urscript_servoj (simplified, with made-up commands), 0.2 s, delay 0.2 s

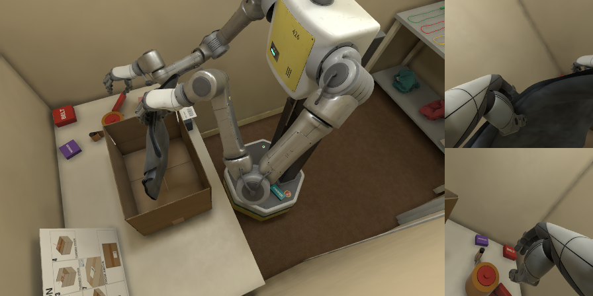R joints 18 27 -23 97 -13 -56 52, 719 -316 1020, 41 -9 -91, 89 -19 42, 40, tips 14 22 134, 25 78 135, 6 79 135, -11 80 132. L joints 41 22 -37 133 12 -100 44, 589 53 1243, 32 -10 -94, -89 29 -34, 19, tips 16 -35 133, 24 -69 135, 6 -70 135, -12 -70 131. Torso joints 910. Base. Camera 565 565 1886, -19 -46 -87, -94 34 2
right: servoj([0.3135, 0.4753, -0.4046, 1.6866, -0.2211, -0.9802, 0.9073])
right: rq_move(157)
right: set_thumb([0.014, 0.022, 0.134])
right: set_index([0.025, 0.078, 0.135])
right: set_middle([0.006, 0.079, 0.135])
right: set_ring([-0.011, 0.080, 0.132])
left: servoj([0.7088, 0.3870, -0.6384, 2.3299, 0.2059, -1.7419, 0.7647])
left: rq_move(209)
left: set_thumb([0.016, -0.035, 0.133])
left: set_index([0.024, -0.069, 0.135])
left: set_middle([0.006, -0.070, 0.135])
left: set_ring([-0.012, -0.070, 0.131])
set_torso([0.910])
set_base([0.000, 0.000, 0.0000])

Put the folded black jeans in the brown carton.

right: set_thumb([0.014, 0.023, 0.134])
right: set_index([0.025, 0.078, 0.136])
right: set_middle([0.007, 0.079, 0.135])
left: servoj([0.6768, 0.3238, -0.7110, 2.3104, 0.1280, -1.8954, 0.8589])
left: rq_move(246)
left: set_thumb([0.019, -0.069, 0.117])
left: set_index([0.022, -0.049, 0.127])
left: set_middle([0.006, -0.055, 0.129])
left: set_ring([-0.011, -0.064, 0.129])
set_base([0.000, 0.000, 0.0004])
